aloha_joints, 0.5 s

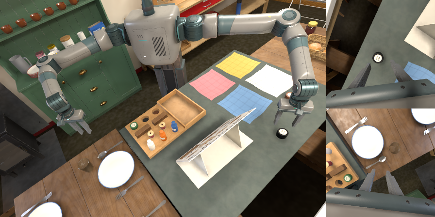R joints 87 54 -90 101 -93 87 -144, 604 -344 218, 1 0 -100, 19 -98 0, 41. L joints 81 93 -104 89 92 -67 -9, 385 724 106, 0 -1 -100, -7 -100 1, 74. Torso joints 792. Base. Camera 1026 367 985, -60 -28 -75, -21 96 -19
[1.407, 1.627, -1.812, 1.553, 1.601, -1.166, -0.153, 0.58, 1.519, 0.950, -1.574, 1.770, -1.617, 1.527, -2.510, 0.32, 0.792, 0.000, 0.000, 0.000]

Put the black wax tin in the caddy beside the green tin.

[1.368, 1.587, -1.838, 1.488, 1.619, -1.095, -0.172, 0.58, 1.519, 0.951, -1.574, 1.771, -1.617, 1.527, -2.510, 0.32, 0.792, 0.000, 0.000, 0.000]
